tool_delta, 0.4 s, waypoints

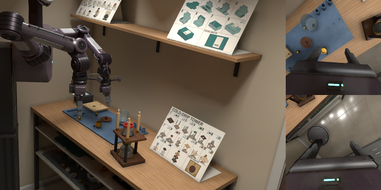R -237 582 1393, 0 100 0, 22 0 -98, 110. L -146 770 1985, 21 98 1, 4 0 -100, 79. Base. Camera 997, 3 33 94, 100 -10 0

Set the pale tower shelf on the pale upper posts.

R500500500 L451363553505491470500 B500500500
